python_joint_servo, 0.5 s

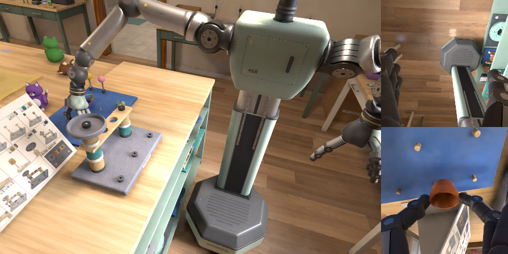R joints 5 106 -57 81 -18 22 6, 354 -753 917, 35 -3 -94, 10 100 0, 38, tips 0 -29 145, 23 91 138, 0 27 147, -23 94 137. L joints 143 49 -127 128 -74 29 -107, 415 250 1151, 0 0 -100, 0 -100 0, 126, tips 0 76 145, 23 -74 147, 0 -74 147, -23 -74 147. Torso joints 803. Base. Camera 980 -34 1611, -75 -22 -63, -33 94 7
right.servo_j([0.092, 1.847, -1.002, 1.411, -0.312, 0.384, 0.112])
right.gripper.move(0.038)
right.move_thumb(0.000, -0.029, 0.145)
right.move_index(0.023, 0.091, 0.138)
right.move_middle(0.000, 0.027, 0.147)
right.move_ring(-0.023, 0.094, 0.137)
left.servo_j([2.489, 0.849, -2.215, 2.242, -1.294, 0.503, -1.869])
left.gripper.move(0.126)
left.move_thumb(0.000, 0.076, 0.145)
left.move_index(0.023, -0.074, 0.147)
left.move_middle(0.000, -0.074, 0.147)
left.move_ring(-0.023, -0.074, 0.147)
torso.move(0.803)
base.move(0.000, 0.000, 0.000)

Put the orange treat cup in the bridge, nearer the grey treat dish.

right.servo_j([0.139, 2.056, -0.928, 1.608, -0.395, 0.405, 0.216])
right.gripper.move(0.024)
right.move_thumb(0.000, -0.020, 0.142)
right.move_index(0.023, 0.086, 0.142)
right.move_middle(0.000, 0.013, 0.143)
right.move_ring(-0.023, 0.085, 0.142)
left.servo_j([2.489, 0.849, -2.215, 2.243, -1.293, 0.501, -1.868])
